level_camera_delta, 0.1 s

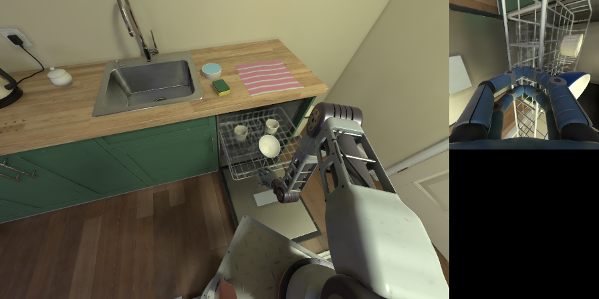R 234 864 397, -19 66 73, -17 -75 64, 0, tips 18 -8 146, 18 5 146, -18 6 146, -18 -6 147. Base. Camera 921, 0 84 55, 100 0 0

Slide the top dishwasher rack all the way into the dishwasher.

R487500548502500500501t500503499i500496498m500496498r500505498 B500500500
